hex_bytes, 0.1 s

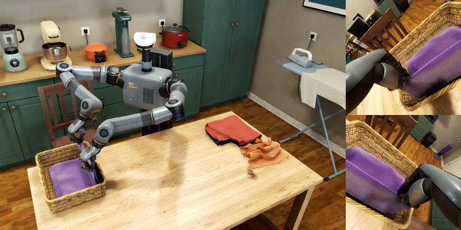R -491 984 1281, 7 100 4, -88 8 -47, 0, tips 15 34 124, 24 50 125, 6 51 126, -13 47 121. L -380 987 1084, 7 100 2, 88 -7 47, 0, tips 16 -38 125, 24 -53 126, 6 -52 125, -13 -48 121. Base. Camera 1915, 2 53 85, 100 -3 0

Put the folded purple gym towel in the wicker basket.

7FA86E8187B980E7FEFFF8008008008008008008008008008008008007FE78A80A84F80F7FCFFF800800800800800800800800800800800800800800800
